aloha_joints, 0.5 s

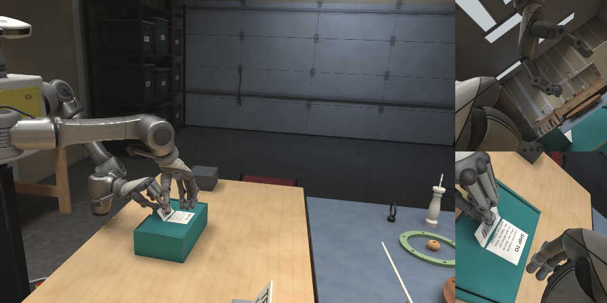R joints 81 45 -73 80 93 -63 -30, 764 -149 169, 11 -28 -96, 24 94 -24, 71, tips 12 8 134, 25 95 136, 6 94 136, -12 95 131. L joints 33 10 -59 90 -54 -68 84, 678 -48 108, 79 1 -62, -62 0 -79, 0, tips 18 -45 132, 18 -54 135, 7 -48 68, -11 -46 61. Torso joints 703. Base. Camera 1092 -969 601, -21 93 -29, 97 23 4
[0.577, 0.178, -1.021, 1.564, -0.935, -1.184, 1.458, 0.00, 0.018, -0.045, 0.132, 0.018, -0.054, 0.135, 0.007, -0.048, 0.068, -0.011, -0.046, 0.061, 1.417, 0.781, -1.270, 1.389, 1.624, -1.107, -0.524, 0.68, 0.012, 0.008, 0.134, 0.025, 0.095, 0.136, 0.006, 0.094, 0.136, -0.012, 0.095, 0.131, 0.703, 0.000, 0.000, 0.000]

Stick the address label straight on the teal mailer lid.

[0.577, 0.178, -1.021, 1.563, -0.935, -1.184, 1.458, 0.00, 0.020, -0.080, 0.113, 0.027, -0.013, 0.105, 0.007, -0.048, 0.068, -0.011, -0.046, 0.061, 1.402, 0.775, -1.286, 1.452, 1.580, -1.081, -0.453, 0.69, 0.012, 0.007, 0.134, 0.025, 0.095, 0.136, 0.006, 0.094, 0.136, -0.012, 0.095, 0.131, 0.702, 0.000, 0.000, 0.000]
